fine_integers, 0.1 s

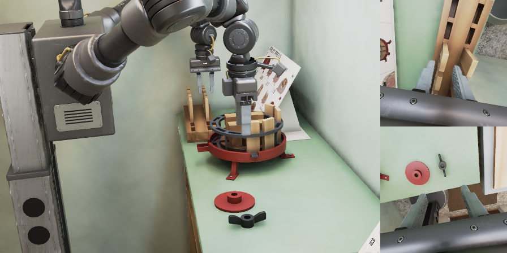R 430 -358 271, 0 0 -100, -8 -100 0, 60. L 483 371 156, 0 0 -100, -99 12 0, 32. Base. Camera 141 -1444 676, 14 93 -34, 98 -17 -6
43006,-35841,27117,-31369,1316,13,6014,48318,37136,15634,-20834,23492,59,3201,0,0,0

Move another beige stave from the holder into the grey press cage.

42978,-35796,27148,-31374,1322,-12,6014,48349,37243,14316,-20856,23483,69,3201,-1,7,0
